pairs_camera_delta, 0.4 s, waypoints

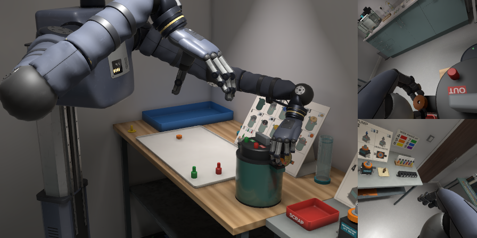R 50 -59 888, 1 95 31, 95 8 -30, 96, tips 15 -12 123, 21 106 124, 4 106 125, -13 107 122, -28 104 102. L 322 130 1352, 1 95 30, 61 -24 75, 20, tips 15 -29 124, 24 -65 125, 6 -63 125, -10 -43 56, -22 -42 51. Base. Camera 1578, -1 -95 -31

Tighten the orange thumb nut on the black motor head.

R: position x=+0 y=-1 z=+1 | L: position x=+0 y=+0 z=+2 rotation rx=+0.3 ry=+15.8 rz=+5.3 grip=-14 thumb thumb_x=+0 thumb_y=-2 thumb_z=+0 index index_x=-1 index_y=+2 index_z=+0 middle middle_x=+0 middle_y=+1 middle_z=-1 ring ring_x=+0 ring_y=+0 ring_z=+0 little little_x=+0 little_y=+0 little_z=+0 | base forward=+0 left=+0 turn_left=+0.0
